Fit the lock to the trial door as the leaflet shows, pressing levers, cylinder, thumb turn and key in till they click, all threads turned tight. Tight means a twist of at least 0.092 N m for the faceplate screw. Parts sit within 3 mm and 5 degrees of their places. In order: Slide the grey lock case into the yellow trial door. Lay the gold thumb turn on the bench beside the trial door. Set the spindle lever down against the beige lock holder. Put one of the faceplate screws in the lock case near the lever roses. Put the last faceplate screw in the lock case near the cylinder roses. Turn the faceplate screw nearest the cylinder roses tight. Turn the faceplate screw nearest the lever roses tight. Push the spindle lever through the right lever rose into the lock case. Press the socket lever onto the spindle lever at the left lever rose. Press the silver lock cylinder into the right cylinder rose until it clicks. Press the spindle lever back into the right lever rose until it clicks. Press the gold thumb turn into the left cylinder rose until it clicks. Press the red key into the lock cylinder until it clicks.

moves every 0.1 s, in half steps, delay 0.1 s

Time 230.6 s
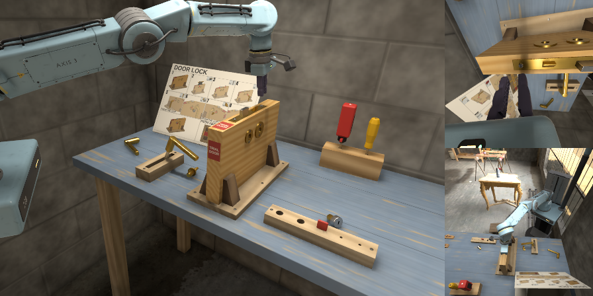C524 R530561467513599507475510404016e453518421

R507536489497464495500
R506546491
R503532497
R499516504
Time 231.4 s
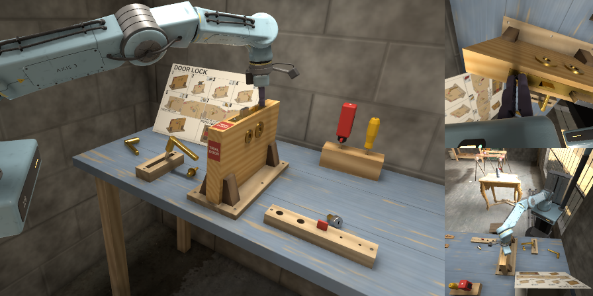C524 R531568465514599507491509401000e455518417

hold
hold
R501508502500502502500
R499508504505530503500
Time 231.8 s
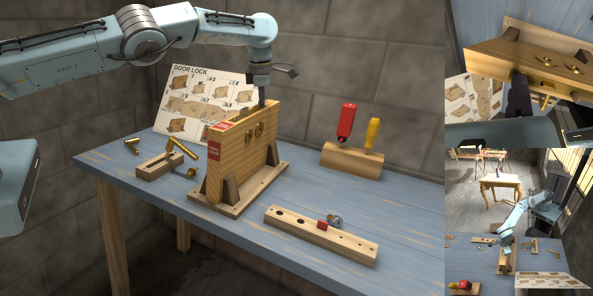C524 R531568466514599507490509401000e455519417

R499510504511572507500e491492512
R497510503514598510500e486490525
R497510503514610510500e485490529
R499510504514610510500e486496523
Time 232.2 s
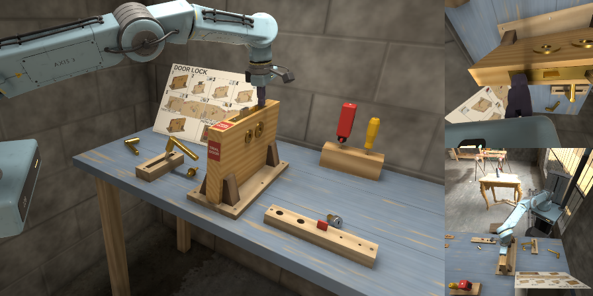C524 R531568466514599508433516428000e453516420

R499510506514604510500
R499510506514604510500
R498510508514604510500
R500510508514606510500
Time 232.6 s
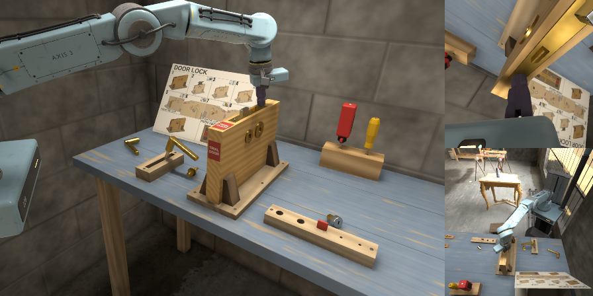C524 R531568466514599507401515497000e452516423

R501510506514606510500
R501510506516604510500
R500510508516602510500
R501510506514602510500
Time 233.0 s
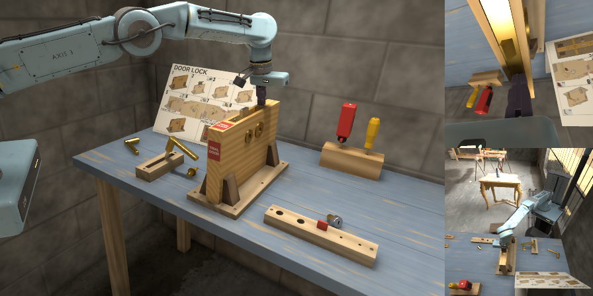C524 R531568466514599508421507561000e452517424

R502510507514604510500
R503510505516604510500
R501510502516604510500
R501510502514604510500
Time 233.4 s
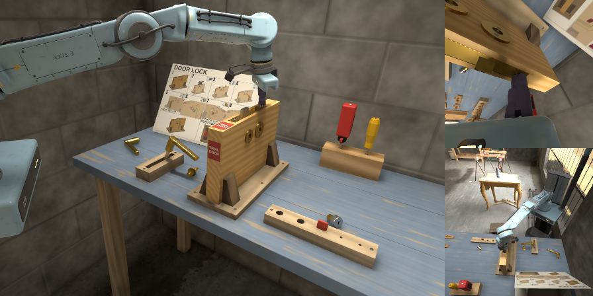C524 R531568467514599508495493600000e451519425

R501510502514602510500
R500510502514600510500
R498510501514600510500
R500510502511574507500
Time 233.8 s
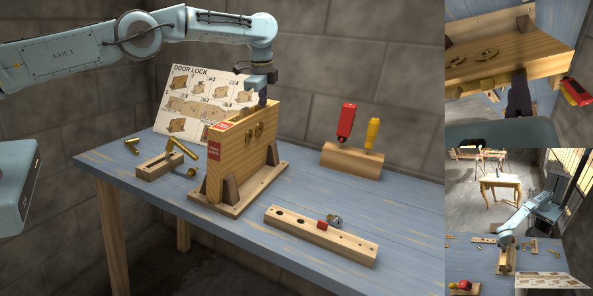C524 R531568466514599507565485575000e451519426

R499510504505532503500
R499510504
hold
hold
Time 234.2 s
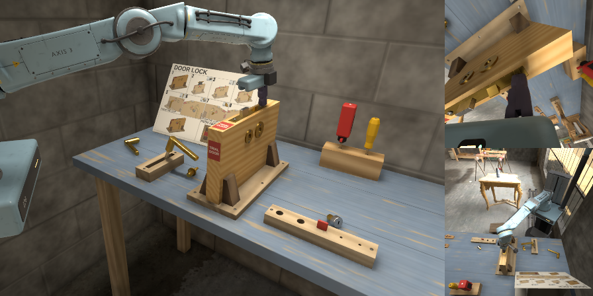C524 R531568466515599507574484565000e451518426

R502502500500500500500
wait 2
R500502502
hold
R500500502500500500516
R500496500
R498494501500500502500
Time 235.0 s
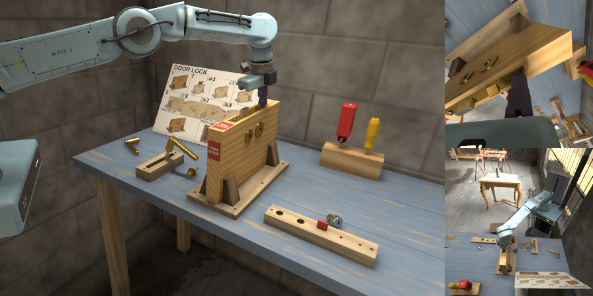C524 R531568466515599507574484565005e451518426

R490494506499500504500
R489498510497482503500
R494498507492444498500
R498500501489414493500
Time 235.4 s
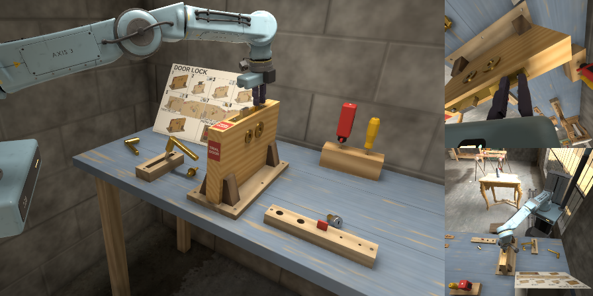C524 R530566467512599507571486569016e451520427

R498500500487402493500
R500500500487398493500
R502502500487398493500
R500500500487398493500
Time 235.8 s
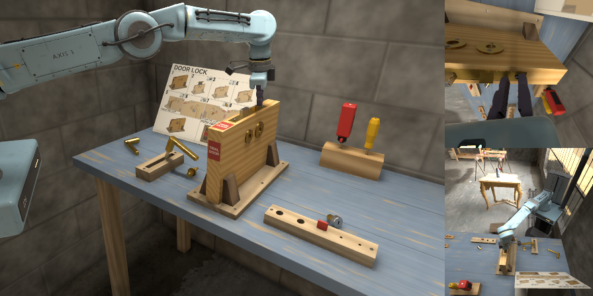C524 R530567467512599507500493600016e451520426

R498498501488398491500
R500502500488398491500
R500500500487396493500
R502500500489414495500
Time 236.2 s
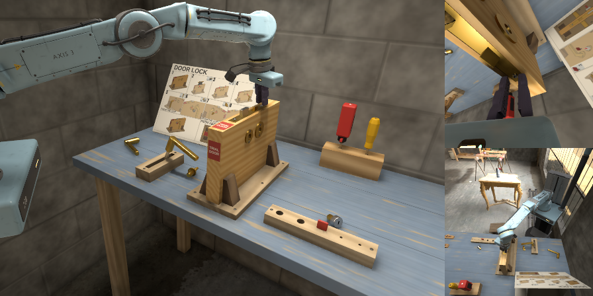C524 R529567467513599506437503578016e451518425

R502500500495452497500
hold
hold
hold
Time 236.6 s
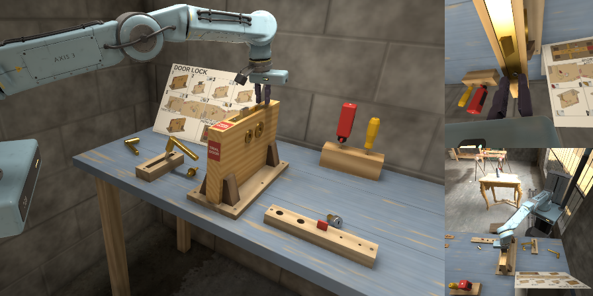C524 R530567467512599507412508546016e452519425

R498508500
R496516499500500502500
R500512498
R505506497
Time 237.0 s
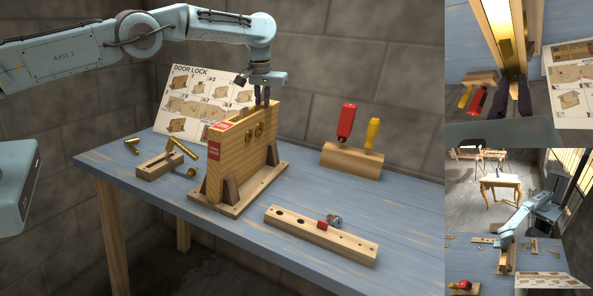C524 R529568467511599506412507547016e452519425

hold
hold
R502504499
R502504499498500500484
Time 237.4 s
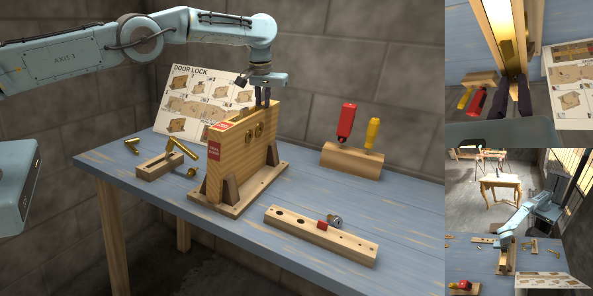C524 R530568467511599507412507547016e452520425

hold
hold
hold
hold
